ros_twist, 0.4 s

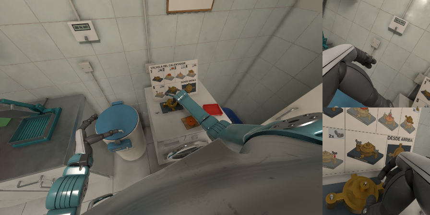R 548 -369 101, 29 18 -94, 57 -82 1, 23, tips 17 20 107, 16 74 108, 7 43 74. L 388 79 334, 54 -77 -33, -84 -54 -12, 96, tips 15 12 123, 21 -106 124, 4 -106 125. Base. Camera 86 -33 725, 56 -27 -78, -44 -90 0

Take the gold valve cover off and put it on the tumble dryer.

right_twist: {linear: {x: 0.053, y: 0.008, z: -0.045}, angular: {x: 0.00, y: -0.01, z: 0.00}}
right_gripper: {position: 0.023}
right_thumb: {thumb_x: 0.000, thumb_y: 0.000, thumb_z: 0.000}
right_index: {index_x: 0.000, index_y: 0.000, index_z: 0.000}
right_middle: {middle_x: 0.000, middle_y: 0.000, middle_z: 0.000}
left_twist: {linear: {x: 0.000, y: 0.000, z: 0.000}, angular: {x: 0.00, y: 0.00, z: 0.00}}
left_gripper: {position: 0.096}
left_thumb: {thumb_x: 0.000, thumb_y: 0.000, thumb_z: 0.000}
left_index: {index_x: 0.000, index_y: 0.000, index_z: 0.000}
left_middle: {middle_x: 0.000, middle_y: 0.000, middle_z: 0.000}
cmd_vel: {linear: {x: 0.000, y: 0.000}, angular: {z: 0.000}}
